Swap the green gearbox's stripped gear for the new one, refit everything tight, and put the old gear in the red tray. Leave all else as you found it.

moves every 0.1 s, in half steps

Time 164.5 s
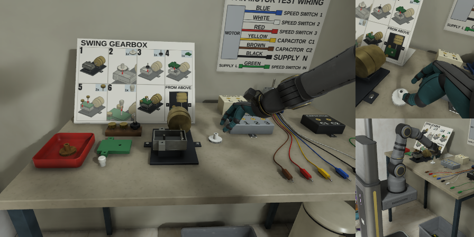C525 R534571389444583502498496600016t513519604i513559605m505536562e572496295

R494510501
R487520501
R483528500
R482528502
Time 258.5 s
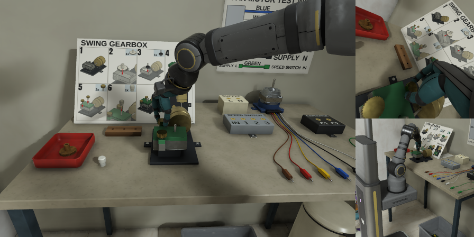C525 R487563376501600498452502588009t511524604i514555605m506537554e563501307

R503498499504642501500e429516494
R502498501503644499500
R502498501503644499500
R503498499502638497500
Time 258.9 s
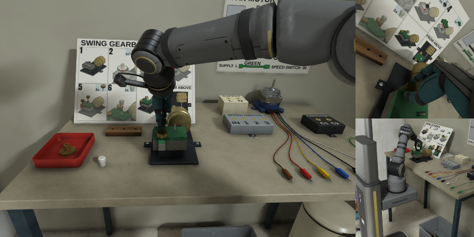C525 R487563376499600499536502593010t513524604i514554605m506538553e550506309

R501498498502630497500
R501500498502606497500
R501500498501564498500
hold
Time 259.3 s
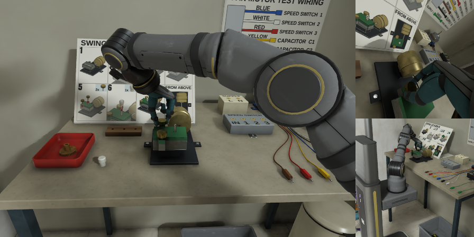C525 R487563376499600500580500560010t513523604i514554605m506538553e534520315

hold
hold
R501498498500484500500t503513497i501486496
R501498498500462500500t501505499i500495499
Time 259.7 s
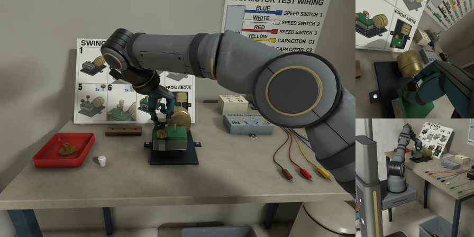C525 R487563376500600500580500560010t513523604i514555605m506538553e534521315

R501498498500426500500t500499500i501500500
R500498500500394500500t499499500i501501500
R502498501500374500500t499498500i501501500
R503498499500366500500t499497500i500501500
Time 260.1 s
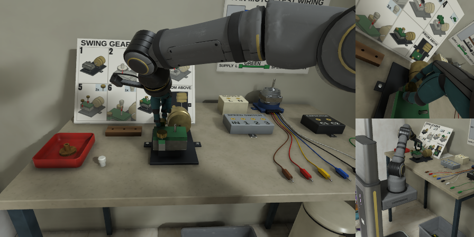C525 R487563376500600500535500594013t514522605i514557606m506538553e547507309

R504498498500364500500t499497500i500502500
R501498498499364502500e582470487
R502498501499364502500
R501498503501364503500i500500499
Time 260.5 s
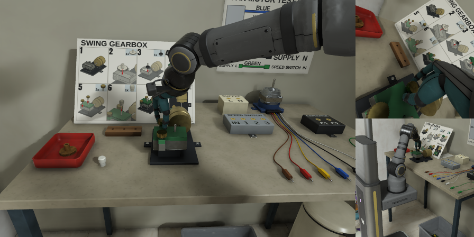C525 R487563375502600499445502583017t513519604i514559606m506538553e562501306

R502498504501364503500
R502496504499364504500e570564610
R503494507499364504500
R503494507498364506500
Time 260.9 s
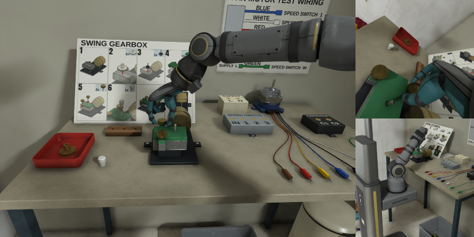C525 R487563375502600501401501515017t513519604i514559605m506538553e573509322

R504494505498364503500m500499503
R503500502496370502500m500500505
R504504501497410500500m500500505
R504506501497454501500i499500501m500500505
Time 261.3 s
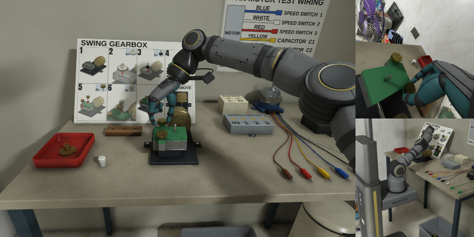C525 R487563376500600501414500449017t513519605i514559605m506537558e563527336

hold
hold
R503498499m500500502
Rt500503500i500496500
Rt500505500i500493500
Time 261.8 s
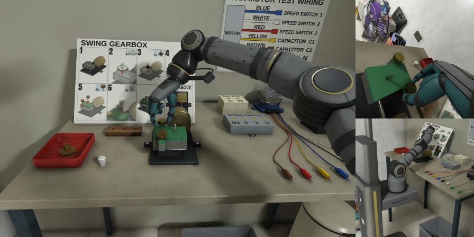C525 R487563376500600500416500446017t513519605i513559606m506537561e561529337

Rt500505500i500493500
Rt499500500i501493500
Rt500506498i501492497
Rt501518495i503481493m500500498
Rt503529489i505473487m500500497
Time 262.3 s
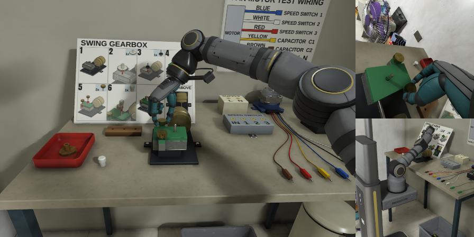C525 R487563375500600500416500446011t513521604i513553606m506537561e561529337

Rt503530488i505472486
R502498501500506500500t503530488i506471486m500500497
R502498501500540500500
R502498501500578500500m500500497
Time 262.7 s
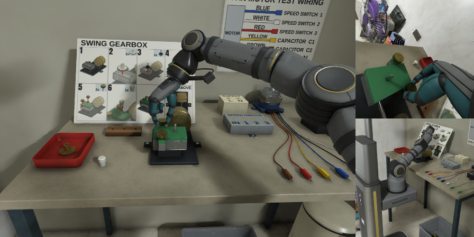C525 R487563375500600500412500452010t514522604i513553605m506537558e564527336

R502498501500606500500
R502500501499610502500e555412431
R503500502499580502500m500500498
hold
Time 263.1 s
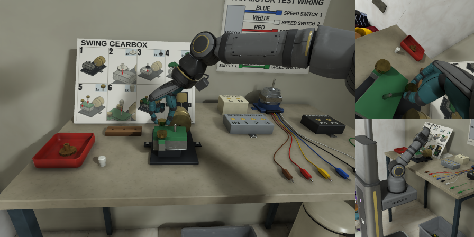C525 R487563375500600500401500510010t513523604i513553605m506537556e574513326

hold
Rm500500498
hold
R504500501500502500500
R503498502500512500500
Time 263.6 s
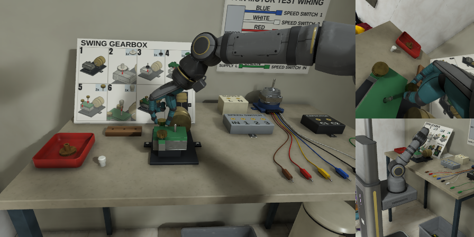C525 R487563375500600500401500516010t513523604i513553605m506537553e574512325

R503498502500524500500
R503498502500536500500
R504500501500546500500
R504500501500554500500
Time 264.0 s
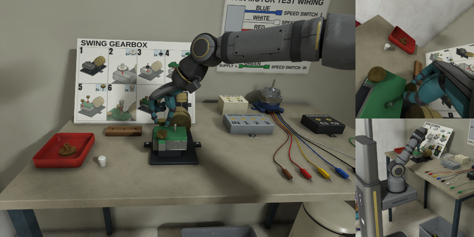C525 R487563376500600500405500531010t513523604i513553605m506537553e573508320

R504500501500558500500
R504500501500560500500
R504500501500562500500
R504500501500564500500
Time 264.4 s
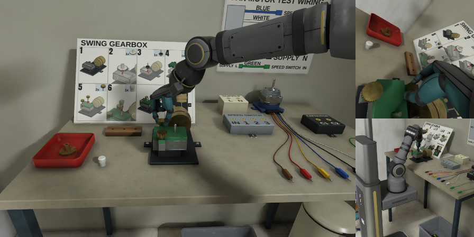C525 R487563376500600500425500566009t513523604i513553606m506537553e568502311

R504500501500564500500
R504498501501564498500
R504498501501562498500
R506498499501562498500
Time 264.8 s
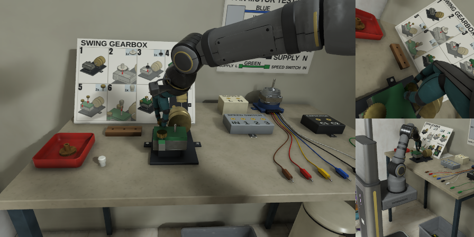C525 R487563376500600500455500589009t513523604i513553606m506537553e561500305

R506500499500562500500
R506500499500564500500
R506500499500564500500
R506500499501564498500
